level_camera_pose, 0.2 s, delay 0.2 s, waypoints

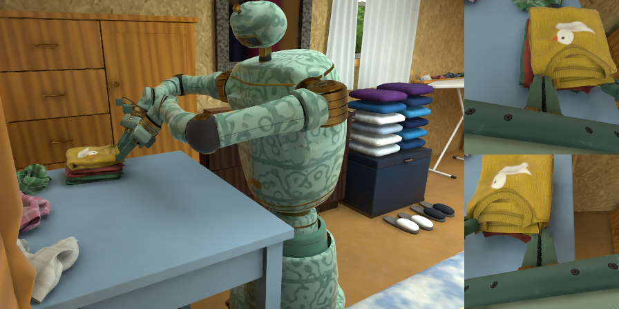R -391 326 1136, -49 75 -44, -66 1 75, 3. L -348 319 1017, -70 71 -12, -17 0 99, 3. Base. Camera 1204, 0 30 95, 100 1 0
R402581534451575456434501575003 L413580504430571488483500599003 B500500500

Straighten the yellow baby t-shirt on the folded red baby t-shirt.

R402581534448575458438500578003 L414580501431571488483501599000
